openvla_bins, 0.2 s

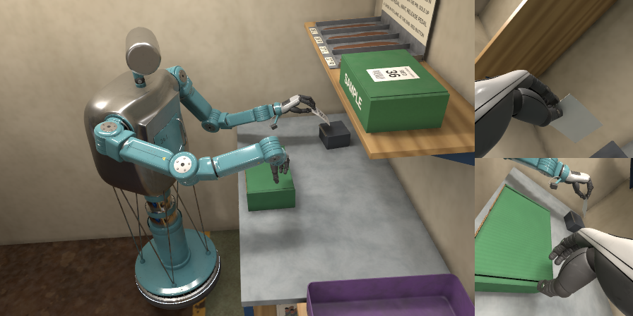R 157 64 1394, 9 79 61, 43 -58 69, 43, tips 15 18 124, 21 76 125, 4 76 126. L 331 -216 1667, 93 28 22, -36 75 56, 0, tips 15 -45 123, 21 -55 125, 5 -56 124. Base. Camera 1901, -8 -80 -60

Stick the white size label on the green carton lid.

128 128 128 128 128 128 115 128 128 128 128 128 128 128 128 128 109 136 101 132 134 143 0 128 128 128 128 128 128 128 128 128 128 128 128
